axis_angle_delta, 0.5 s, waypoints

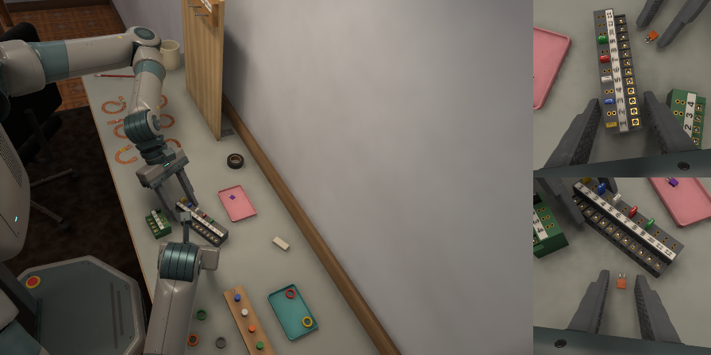R 479 -112 18, 22 54 -81, 92 -38 0, 34. L 470 14 30, 28 -41 -87, -82 -57 0, 58. Camera 397 -590 862, 30 59 -75, 94 -33 12

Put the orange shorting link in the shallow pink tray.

right position: 0.2 0.2 -0.1; rotation: -0.93 0.38 -0.02 0.7; gripper: 0.0
left position: 0.0 0.0 9.1; rotation: 0.93 0.34 0.16 0.1
